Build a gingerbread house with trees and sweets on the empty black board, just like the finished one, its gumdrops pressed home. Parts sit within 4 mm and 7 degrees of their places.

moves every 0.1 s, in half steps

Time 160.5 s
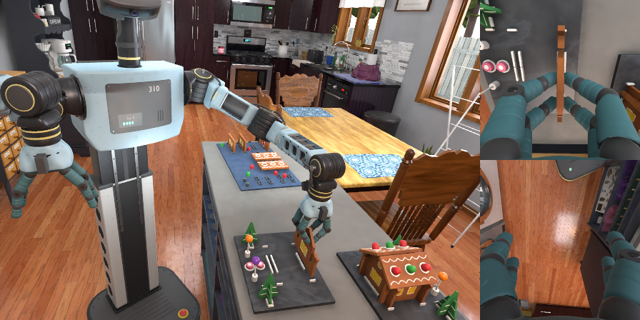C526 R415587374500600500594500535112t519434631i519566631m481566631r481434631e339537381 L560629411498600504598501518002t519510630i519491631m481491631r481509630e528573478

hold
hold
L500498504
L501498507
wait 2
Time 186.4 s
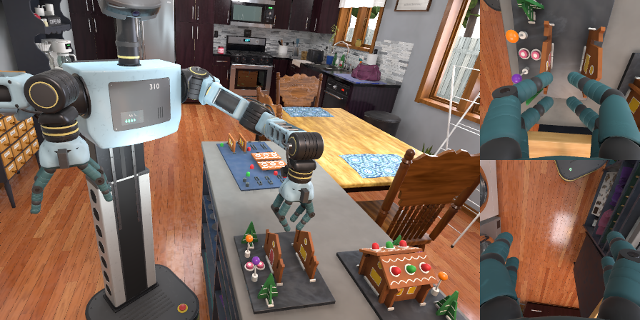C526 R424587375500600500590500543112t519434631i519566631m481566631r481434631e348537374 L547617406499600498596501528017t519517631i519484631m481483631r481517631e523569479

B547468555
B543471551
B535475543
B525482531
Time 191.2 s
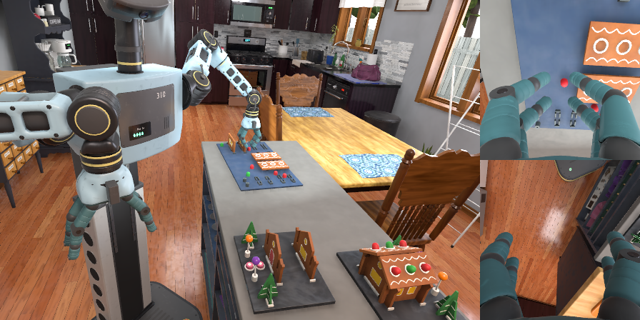C526 R450587353500600500581500559112t519434631i519566631m481566631r481434631e375537339 L524629574500600499595500531022t519519631i519481631m481481631r481519631e467524562

L446510638502504501500e470536513
L443508637502504501500e475540513
L440508633503504499500e478544515
L440508629503504499500e483548514
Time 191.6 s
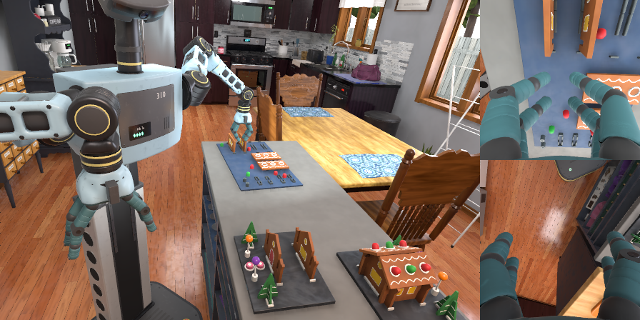C526 R450587353500600500581500559112t519434631i519566631m481566631r481434631e375537339 L515631597500600499596501529022t519519631i519481631m481481631r481519631e463531564

L444508613e490546513
L450506596504504502500e496540509
L461504570
L473502547
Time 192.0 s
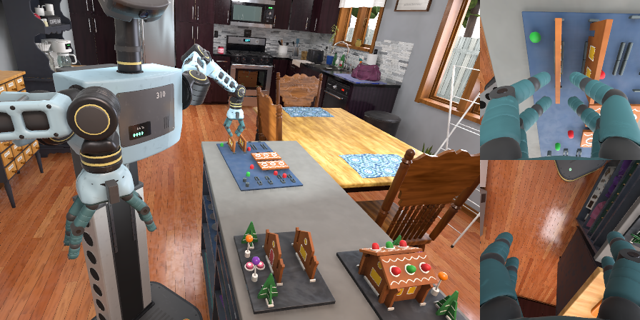C526 R450587353500600500581500559112t519434631i519566631m481566631r481434631e375537339 L506632614500600499596500527022t519519631i519481631m481481631r481519631e461538566

L486500527
hold
hold
hold
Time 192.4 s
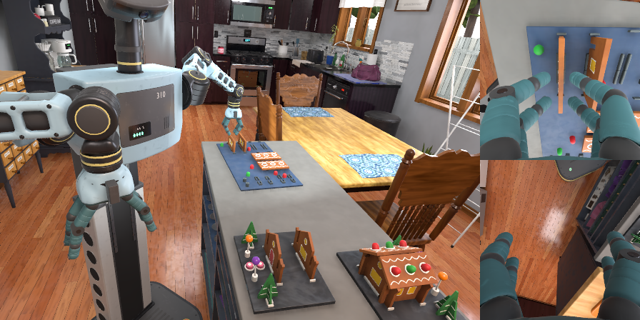C526 R450587353500600500581500559112t519434631i519566631m481566631r481434631e375537339 L504633617499600500596501526022t519519631i519481631m481481631r481519631e462540566

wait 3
L502498496
hold
L500500496
hold
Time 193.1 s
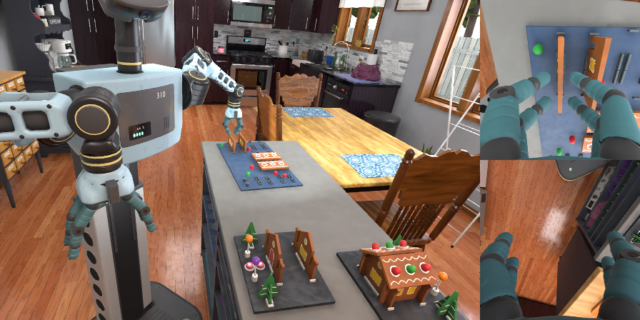C526 R450587353500600500581500559112t519434631i519566631m481566631r481434631e375537339 L504633617499600500596501526022t519519631i519481631m481481631r481519631e462540566

hold
hold
L500512500
L500526500
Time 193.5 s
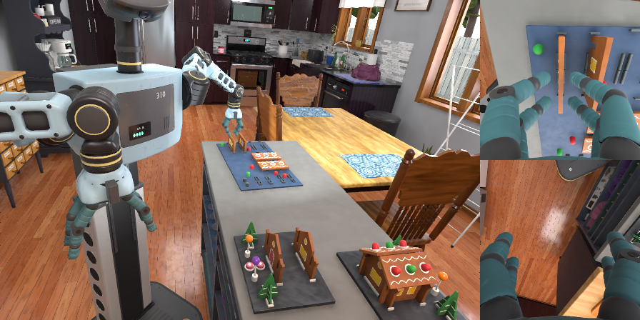C526 R450587353500600500581500559112t519434631i519566631m481566631r481434631e375537339 L504634617499600500596501526022t519519631i519481631m481481631r481519631e462540566

L501538498
L501540498501500498500
L501536498
L500526500
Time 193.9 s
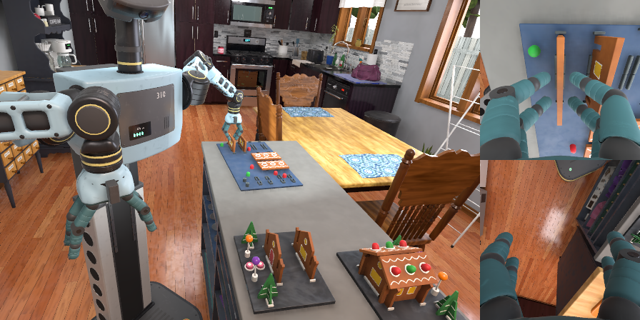C526 R450587353500600500581500559112t519434631i519566631m481566631r481434631e375537339 L505640617500600500596500526022t519519631i519481631m481481631r481519631e463543567

L500516500
hold
hold
Lt500495500i500504500m500505500r500495500
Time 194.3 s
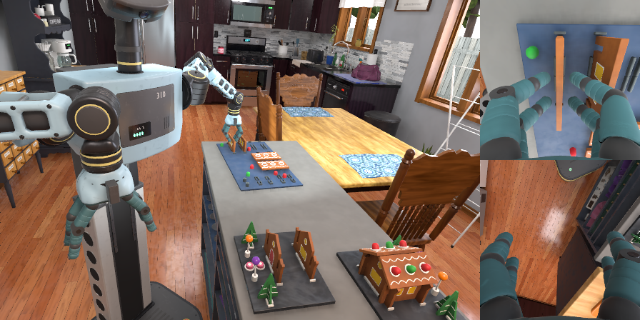C526 R450587353500600500581500559112t519434631i519566631m481566631r481434631e375537339 L505642617500600501596500526022t519519631i519481631m481481631r481519631e464545567

hold
Lt500494500r500495500
Lt500494500i500504500m500505500r500495500
Lt500494500i500504500m500505500r500495500
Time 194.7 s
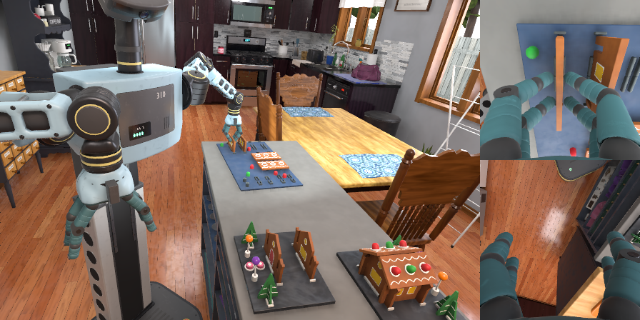C526 R450587353500600500581500559112t519434631i519566631m481566631r481434631e375537339 L505642617500600501596500526010t519511631i519485631m481487631r481513631e464545567

Lt500494500i500504500r500495500
Lt500494500i500504501m500505500r500495500
Lt500500499i500501501m500500499r500497500
Lt500494497i500508497m500509496r500492496
L498500499t500489494i500516492m500518492r500484492
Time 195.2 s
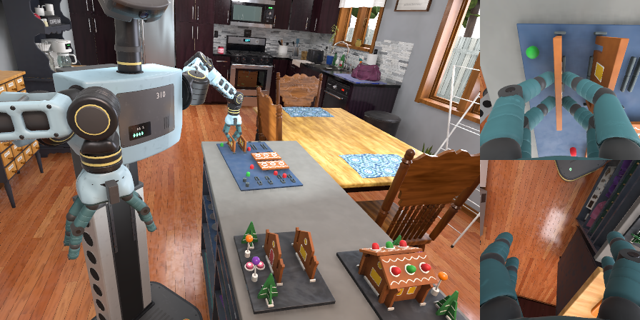C526 R450587353500600500581500559112t519434631i519566631m481566631r481434631e375537339 L505642617500600501596500526005t519509631i519487632m481488631r481509631e464545567

Lt500484492i500522488m500524488r500479488
hold
Lt500486493
Lm500522489
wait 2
L498484499
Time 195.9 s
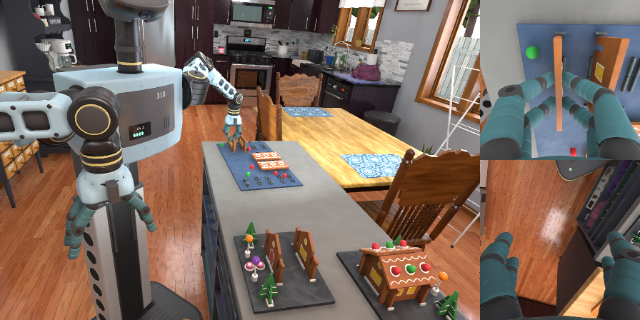C526 R450587353500600500581500559112t519434631i519566631m481566631r481434631e375537339 L505642617500600501596500526002t519507631i519489631m481490631r481508631e464545567

L499468497
L502444490500502500500
L508428477498506499500
L525434443498514499500e478444486
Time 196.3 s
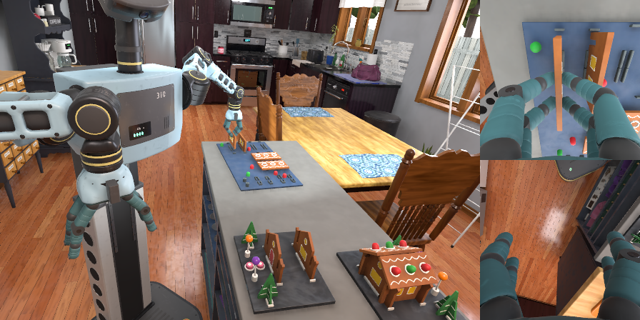C526 R450587353500600500581500559112t519434631i519566631m481566631r481434631e375537339 L505633615500600501597500525002t519507631i519489631m481490631r481508631e462540566

L541454406498522499500e483442484
L554472380500526500500e492446483
L558480366500530500500
L558482362498530499500
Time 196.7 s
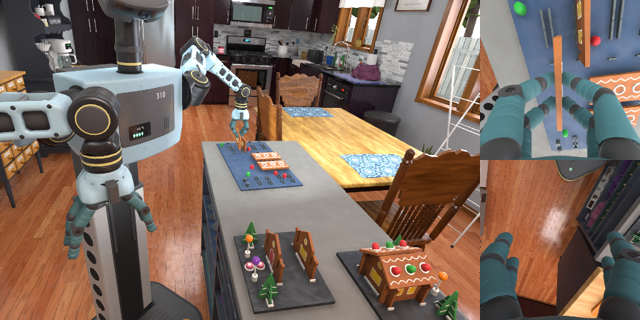C526 R450587353500600500581500559112t519434631i519566631m481566631r481434631e375537339 L514628597500600501599500510002t519507631i519489631m481490631r481508631e460530563

L554484360498532499500
L551484358497532501500
L545484356497532501500e520472489
L540484354497532501500e521478492
